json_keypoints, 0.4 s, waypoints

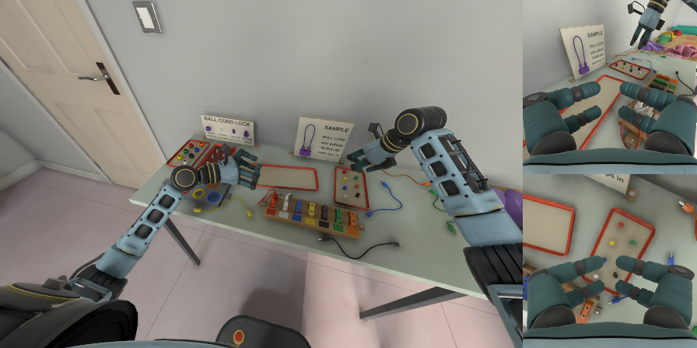R 626 -209 109, 29 18 -94, 37 -93 -6, 13, tips 19 -15 109, 19 15 109, -19 15 109, -19 -15 109. L 524 111 141, 58 -80 -18, -81 -59 0, 21, tips 19 18 109, 19 -18 109, -19 -19 109, -19 19 109. Base. Camera 131 18 513, 69 16 -71, 22 -97 0
{"right": {"points": [590.4, -230.3, 221.6, 619.6, -194.0, 109.8, 631.8, -224.5, 107.9], "thumb": [18.7, -14.7, 109.1], "index": [18.6, 14.5, 109.3], "middle": [-18.6, 14.7, 108.5], "ring": [-18.6, -14.9, 109.0]}, "left": {"points": [454.2, 206.0, 161.7, 507.4, 98.6, 140.6, 540.2, 122.5, 140.7], "thumb": [18.6, 18.5, 109.2], "index": [18.6, -18.4, 109.2], "middle": [-18.6, -18.9, 109.2], "ring": [-18.6, 18.9, 109.2]}, "base": [0.0, 0.0, 0.000]}

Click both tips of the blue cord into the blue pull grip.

{"right": {"points": [602.3, -237.9, 223.2, 632.5, -210.5, 109.2, 642.6, -241.3, 109.1], "thumb": [18.7, -14.1, 109.1], "index": [18.6, 14.4, 109.4], "middle": [-18.6, 14.6, 108.6], "ring": [-18.6, -15.2, 109.4]}, "left": {"points": [454.2, 206.3, 161.7, 507.4, 98.8, 140.6, 540.1, 122.6, 140.8], "thumb": [18.6, 18.5, 109.1], "index": [18.6, -18.2, 109.1], "middle": [-18.6, -18.8, 109.1], "ring": [-18.6, 19.1, 109.3]}, "base": [0.1, 0.0, 0.000]}
